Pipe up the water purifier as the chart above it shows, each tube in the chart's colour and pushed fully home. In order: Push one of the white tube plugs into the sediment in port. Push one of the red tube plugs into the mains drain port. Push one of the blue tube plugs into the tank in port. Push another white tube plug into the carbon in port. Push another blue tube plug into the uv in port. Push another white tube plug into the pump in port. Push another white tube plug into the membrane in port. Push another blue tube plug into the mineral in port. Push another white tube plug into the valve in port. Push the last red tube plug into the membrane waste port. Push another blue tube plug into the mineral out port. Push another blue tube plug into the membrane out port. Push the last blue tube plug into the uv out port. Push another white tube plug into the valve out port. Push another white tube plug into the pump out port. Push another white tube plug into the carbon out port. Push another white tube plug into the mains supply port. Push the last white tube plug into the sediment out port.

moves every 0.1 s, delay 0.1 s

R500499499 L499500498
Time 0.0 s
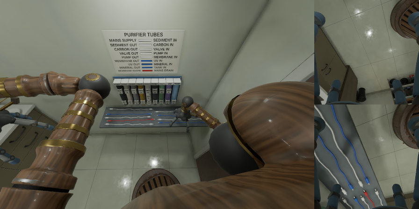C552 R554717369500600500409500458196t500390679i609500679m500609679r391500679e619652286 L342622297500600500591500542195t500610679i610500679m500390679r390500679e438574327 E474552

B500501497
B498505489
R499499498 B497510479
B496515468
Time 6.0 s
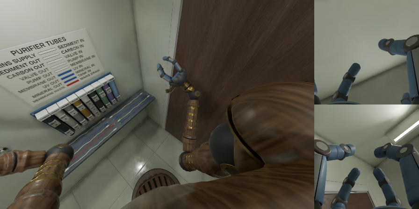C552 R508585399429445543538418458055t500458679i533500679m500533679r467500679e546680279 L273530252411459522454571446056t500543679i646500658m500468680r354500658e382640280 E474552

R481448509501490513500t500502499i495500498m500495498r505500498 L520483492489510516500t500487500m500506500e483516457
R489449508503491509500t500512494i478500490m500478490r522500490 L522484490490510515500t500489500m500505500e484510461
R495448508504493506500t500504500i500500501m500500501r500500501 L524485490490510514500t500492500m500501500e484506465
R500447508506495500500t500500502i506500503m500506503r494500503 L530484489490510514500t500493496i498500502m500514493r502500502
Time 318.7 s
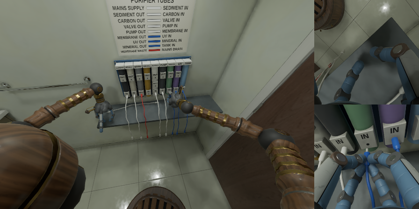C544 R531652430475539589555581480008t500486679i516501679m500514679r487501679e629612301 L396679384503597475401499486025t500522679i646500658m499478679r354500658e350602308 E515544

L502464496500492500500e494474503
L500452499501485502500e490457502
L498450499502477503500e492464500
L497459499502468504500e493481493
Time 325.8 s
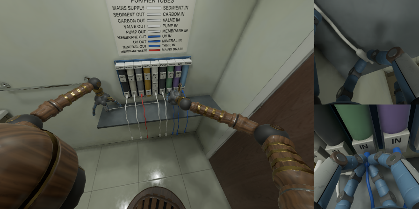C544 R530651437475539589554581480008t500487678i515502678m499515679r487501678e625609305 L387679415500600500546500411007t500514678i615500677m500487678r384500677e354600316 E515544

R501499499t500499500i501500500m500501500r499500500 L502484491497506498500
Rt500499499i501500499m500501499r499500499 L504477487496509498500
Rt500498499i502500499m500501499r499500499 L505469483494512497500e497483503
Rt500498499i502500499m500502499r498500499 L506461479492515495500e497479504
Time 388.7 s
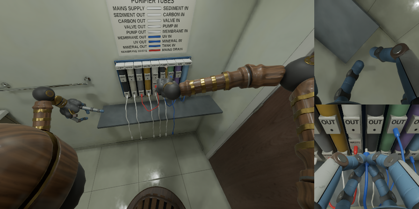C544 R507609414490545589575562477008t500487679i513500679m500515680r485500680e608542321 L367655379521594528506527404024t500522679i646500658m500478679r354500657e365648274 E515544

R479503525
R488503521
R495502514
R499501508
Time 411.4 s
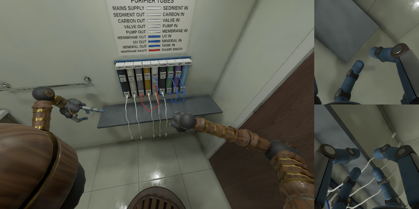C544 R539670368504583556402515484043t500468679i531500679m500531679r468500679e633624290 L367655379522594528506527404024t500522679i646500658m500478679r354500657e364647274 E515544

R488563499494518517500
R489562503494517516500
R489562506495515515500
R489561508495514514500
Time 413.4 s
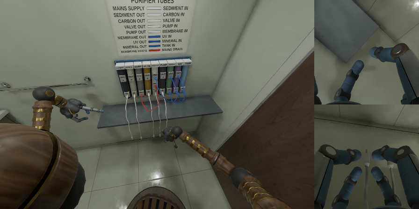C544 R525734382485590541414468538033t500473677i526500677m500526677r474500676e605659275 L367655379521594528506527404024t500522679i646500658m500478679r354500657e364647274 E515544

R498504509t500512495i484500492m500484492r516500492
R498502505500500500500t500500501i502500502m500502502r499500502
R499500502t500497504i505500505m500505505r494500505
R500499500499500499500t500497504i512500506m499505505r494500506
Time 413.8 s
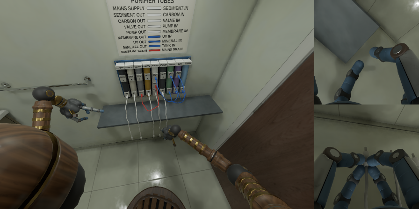C544 R523737386485590541413468538014t500482674i515500673m501515673r484500673e602659279 L367655379521594528506527404024t500522679i646500658m500478679r354500657e364647274 E515544

Rt500502501m500499502r500500502
R501499500498500500500t500504501m500496501r504500501
R501499500497500499500t500504500m500495500r505500500
R500499499496500498500t500505500m500494500r505500500
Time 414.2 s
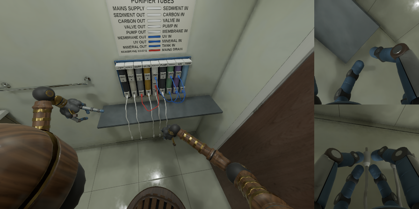C544 R523737386485591539413469539021t500479679i526500679m500520679r478500679e602658281 L367655379522594528506527404024t500522679i646500658m500478679r354500657e364647274 E515544

R500499499495500498500t500505500m500494500r506500500
R500499500494500498500t500505500m500494500r506500500
R501499500494500498500t500500499m500499499r506500500
R500498500495499499500t500499499
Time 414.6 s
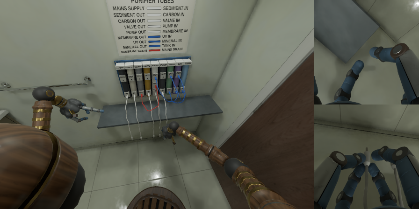C544 R523737386488594532412475541012t500484680i527500679m500515681r485500680e600655286 L367655379521594528506527404024t500522679i646500658m500478679r354500657e364647274 E515544

Rt500510495i489500495m500485492r512500493
R500499499499500500500t500516492i480500490m500477487r519500487
Rt500514493i484500492m499480489r515500489
Rt500515492i486500493m499478487r516500489
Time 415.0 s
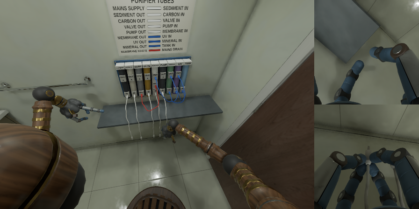C544 R523737386489596527412478542007t500486678i520500676m501513679r491500677e599653289 L367655379522594528506527404024t500522679i646500658m500478679r354500657e364647274 E515544

R501498499r516500489
R502494497501498498500t500515491i486499492m500477486r517500488
R502489494502494495500t500516491i485499491m500476485
R502481491502490492500r518500488e509489509
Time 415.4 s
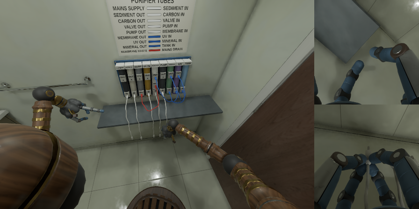C544 R523736386490596528411479541006t500486679i519501676m500512679r491500677e600653289 L367655379522594528506527404024t500522679i646500658m500478679r354500657e364647274 E515544

R503474488503486489500t500516490i484500490m499475484r518500487e512484512
R504465484504481485500t500518489i482500489m499474483r520500486e515479514
R505458480505478482500t500520488i480500488m500471481r523500484e516473518
R506455479505476480500t500520487i479499487m500470480r524500483
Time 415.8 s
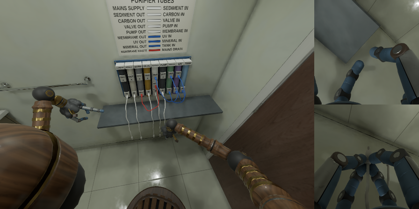C544 R525724381500595532402493519006t500486679i519501676m500512679r491500677e606647292 L367655379522594528506527404024t500522679i646500658m500478679r354500657e364647274 E515544

R506454480505474479500
R505454482505474479500
R504454486505474479500
R504455490505474479500
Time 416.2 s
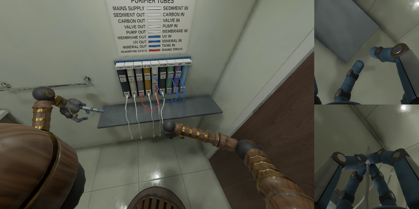C544 R528704373514589543404524482006t500486679i519500676m500512679r492500677e613632301 L367655379522594528506527404024t500522679i646500658m500478679r354500657e364647274 E515544

R504455494505474479500e502450528
R503456498505474479500e500448527
R502456500505475479500e497447525
R502456501506475479500
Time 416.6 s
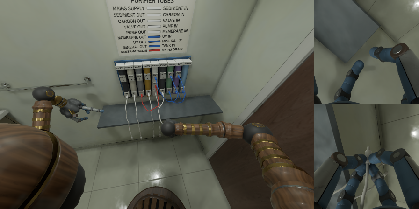C544 R530685371521579557431553451006t500486679i519500676m500512679r492500677e616611312 L367655379522594528506527404024t500522679i646500658m500478679r354500657e364647274 E515544

R502456501506474479500
R502456501505474480500
R501455503505475480500
R498454507506475480500
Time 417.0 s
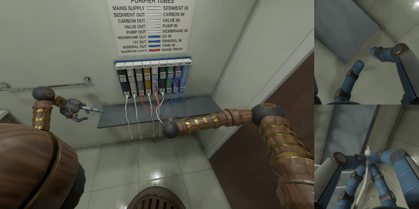C544 R530665372519567572475574437006t500486679i519500676m500512679r492500677e616586319 L367655379522594528506527404024t500522679i646500658m500478679r354500657e364647274 E515544

R495452510506475481500
R491450514505476481500
R488448518505476481500e493432494
R484447521505476481500e493434490
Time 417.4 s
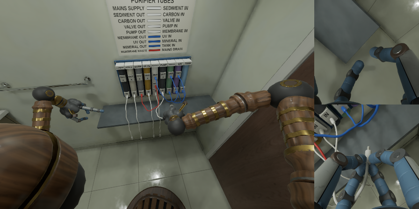C544 R527643377508556582523579444006t500486679i519500676m500512679r492500677e616558320 L367655379522594528506527404024t500522679i646500658m500478679r354500657e364647274 E515544

R480447523505477482500e502455487
R475452524505480485500e505485492
R471460526504483488500e504503499
R465469528503486491500e491507507
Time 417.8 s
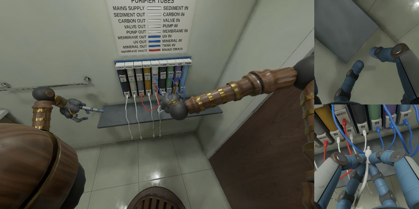C544 R518620388493550586561571463006t500486679i519500676m500512679r492500677e615538316 L367655379522594528506527404024t500522679i646500658m500478679r354500657e364647274 E515544

R459478529503490493500e475502514
R455487531502494496500
R454495534501496498500
R461501534
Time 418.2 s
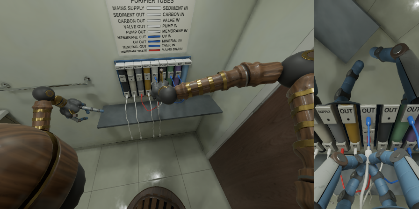C544 R499610402485549586574563476006t500486679i519500676m500512679r492500677e605538321 L367655379521594528506527404024t500522679i646500658m500478679r354500657e364647274 E515544

R470503532501499500500
R481504528
R489504523
R495503515
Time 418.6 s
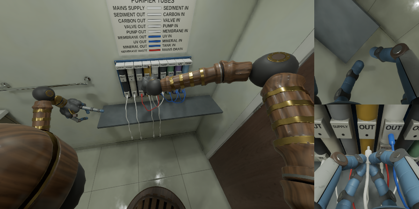C544 R485611417484549586575562478006t500486679i519500676m500512679r492500677e591542327 L367655379521594528506527404024t500522679i646500658m500478679r354500657e364647274 E515544

R498502508
hold
R501500500
hold
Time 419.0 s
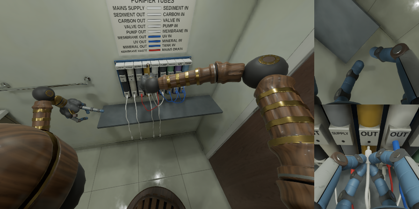C544 R483612422484549586575563479006t500486679i519500676m500512679r492500677e588544329 L367655379521594528506527404024t500522679i646500658m500478679r354500657e364647274 E515544

hold
R501499500
R501499502501500501500
R500499504502501501500
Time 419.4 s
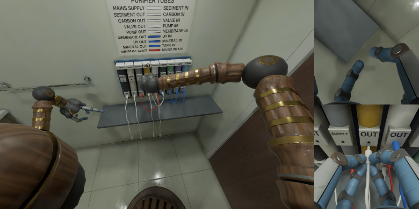C544 R483612423484548586575563479006t500486679i519500676m500512679r492500677e588545329 L367655379522594528506527404024t500522679i646500658m500478679r354500657e364647274 E515544

R500499506
R499499506
R500499506
R500499504
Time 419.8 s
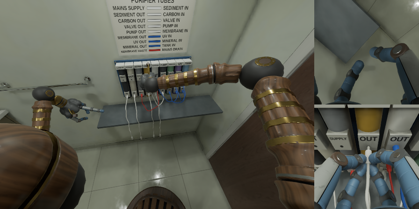C544 R483612426485547587574564479006t500486679i519500676m500512679r492500677e587546329 L367655379522594528506527404024t500522679i646500658m500478679r354500657e364647274 E515544

R501499502
hold
R501499501
hold
hold
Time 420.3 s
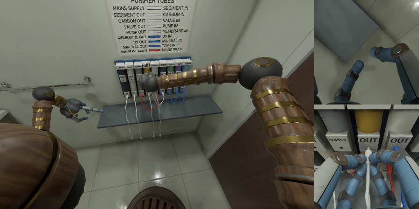C544 R483612427484547587574564479006t500487679i519500676m500512679r492500677e587546330 L367655379522594528506527404024t500522679i646500658m500478679r354500657e364647274 E515544

R500499505
R500499510
R500499513
R500499514
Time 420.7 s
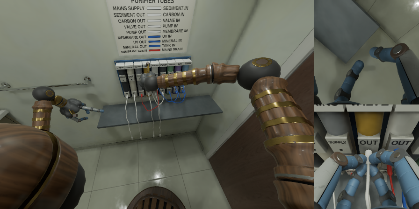C544 R482612429484547587574564479006t500487678i519501675m500512679r492500677e586547330 L367655379521594528506527404024t500522679i646500658m500478679r354500657e364647275 E515544

R500499517
R499499515
R500499512
R501499508
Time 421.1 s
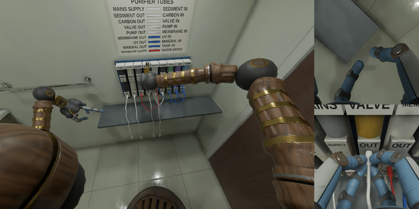C544 R481612432485547587574563479005t500488677i519502675m499513679r491501677e584548332 L367655380521594528506527404024t500522679i646500658m500478679r354500657e364647276 E515544

R502499502
R503499497
R503499497
hold
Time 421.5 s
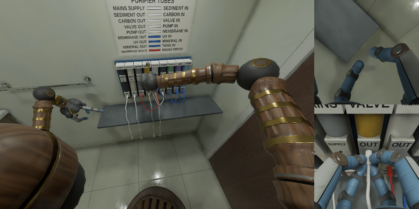C544 R482612430485547587574564479006t500488678i519501676m499513679r492500676e585547330 L367655380522594528506527404024t500522679i646500658m500478679r354500657e364647274 E515544

hold
hold
hold
hold
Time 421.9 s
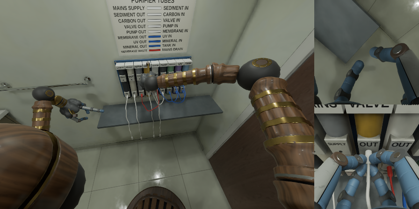C544 R482612430484547587574564479006t500487678i519501676m499512679r492500677e586547330 L367655379522594528506527404024t500522679i646500658m500478679r354500657e364647274 E515544

Rt500516490i482499489m501474482r520500486
Rt500503495i493499496m501490491r504500494
Rt500489500i506499502m500510498r485500501
R501498498t500484501i511499503m501518500r479500503
Rt500484502i512500504m501520502r479500504
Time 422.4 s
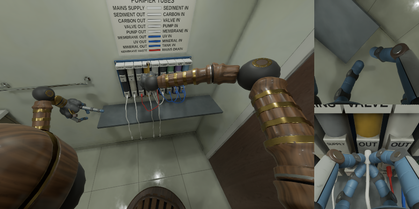C544 R483612430484547587574564479015t500481677i521500676m499515676r485500676e586547330 L367655379522594528506527404024t500522679i646500658m500478679r354500657e364647274 E515544

Rt500492501i507500502m501511502r489500502
Rt500499500i502500501
hold
Rm500499500
hold
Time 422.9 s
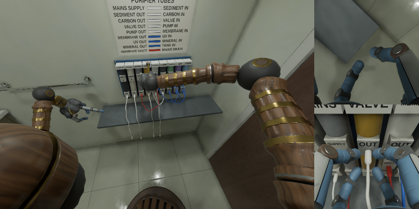C544 R482612430484547587574564479040t500470679i530500679m500530679r470500679e586547330 L367655379522594528506527404024t500522679i646500658m500478679r354500657e364647274 E515544

Rr501500500
hold
R501498498
R501496497
R502493495
R502489493
R503482488e501485496
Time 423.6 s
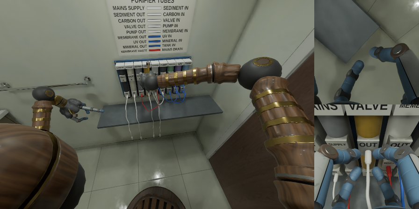C544 R483610429484547587574564479040t500470679i530500679m500530679r471500679e586546329 L367655379522594528506527404024t500522679i646500658m500478679r354500657e364647274 E515544

R504473482
R505468474499502502500t500498500i502500500m500502500r498500500
R508470466498506505500e512491494
R511479458496510509500e515508498
